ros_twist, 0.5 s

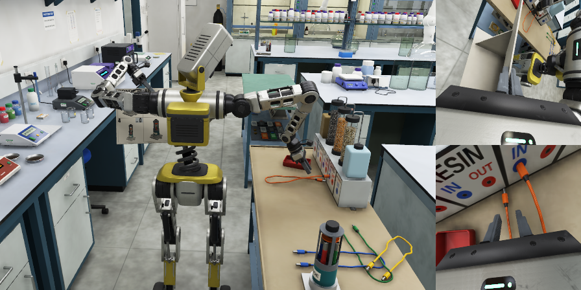R 159 -583 59, -13 -56 -82, -97 23 0, 32. L 415 259 378, -25 -70 -67, -86 -15 48, 3. Base. Camera -1538 -180 886, 92 3 -38, 5 -100 2

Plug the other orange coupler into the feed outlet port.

right_twist: {linear: {x: -0.012, y: -0.093, z: -0.070}, angular: {x: -0.02, y: 0.01, z: -0.08}}
right_gripper: {position: 0.032}
left_twist: {linear: {x: 0.000, y: 0.000, z: 0.000}, angular: {x: 0.00, y: 0.00, z: 0.00}}
left_gripper: {position: 0.000}
cmd_vel: {linear: {x: 0.000, y: 0.000}, angular: {z: 0.000}}
